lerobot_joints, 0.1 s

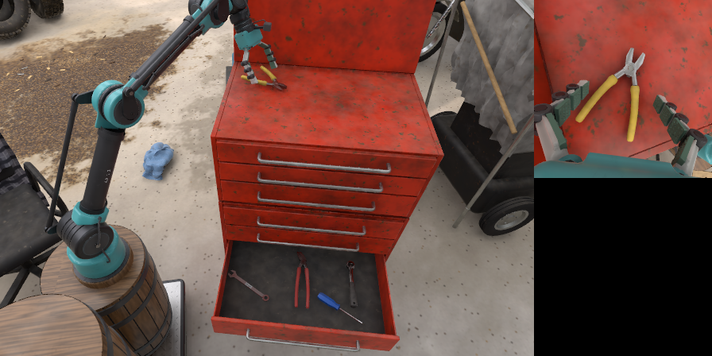R joints 51 33 66 -30 86 -98, 570 -682 1250, -34 -37 -87, -74 67 0, 113. Camera -502 -498 1892, 67 -13 -73, -16 -99 2
{"j1.pos": 50.8, "j2.pos": 33.1, "j3.pos": 66.1, "j4.pos": -29.9, "j5.pos": 85.7, "j6.pos": -97.5, "grip.pos": 97}

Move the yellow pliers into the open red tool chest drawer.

{"j1.pos": 50.8, "j2.pos": 33.2, "j3.pos": 66.0, "j4.pos": -29.9, "j5.pos": 85.8, "j6.pos": -97.6, "grip.pos": 63}
